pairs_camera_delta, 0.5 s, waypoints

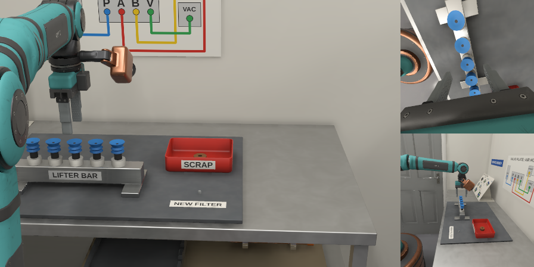R -281 -25 1264, 1 93 38, 7 -38 92, 66. Camera 616, -1 -93 -38

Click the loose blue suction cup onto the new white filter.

position x=-1 y=-42 z=-17 rotation rx=-0.1 ry=+0.0 rz=+0.0
